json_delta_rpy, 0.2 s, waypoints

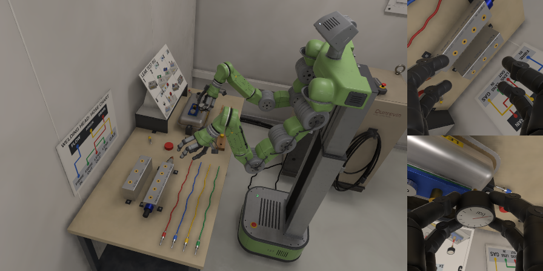R 601 -80 170, 38 23 -89, -52 86 0, 32, tips 19 -24 146, 18 24 146, -18 24 145, -18 -24 145. L 561 395 251, 60 24 -76, 51 62 60, 64, tips 18 40 147, 18 -40 147, -18 -39 146, -18 39 146. Base. Camera 345 1250 1136, 13 -74 -66, -97 -23 7

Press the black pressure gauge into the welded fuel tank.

{"right": {"position": {"x": 56.3, "y": -46.1, "z": 16.0}, "rotation": {"roll": 0.2, "pitch": -0.4, "yaw": -1.0}, "grip": 0.14, "thumb": {"thumb_x": -0.8, "thumb_y": 27.6, "thumb_z": -12.0}, "index": {"index_x": 0.0, "index_y": -38.8, "index_z": -19.9}, "middle": {"middle_x": 0.0, "middle_y": -37.8, "middle_z": -17.9}, "ring": {"ring_x": 0.0, "ring_y": 37.7, "ring_z": -18.9}}, "left": {"position": {"x": -0.1, "y": 0.2, "z": -0.1}, "rotation": {"roll": 0.2, "pitch": 0.6, "yaw": 0.1}, "thumb": {"thumb_x": 0.0, "thumb_y": 0.1, "thumb_z": 0.0}, "index": {"index_x": 0.0, "index_y": -0.3, "index_z": 0.0}, "middle": {"middle_x": 0.0, "middle_y": 0.4, "middle_z": 0.1}, "ring": {"ring_x": 0.0, "ring_y": 0.3, "ring_z": 0.0}}, "base": {"forward": -0.1, "left": -0.4, "turn_left": 0.0}}
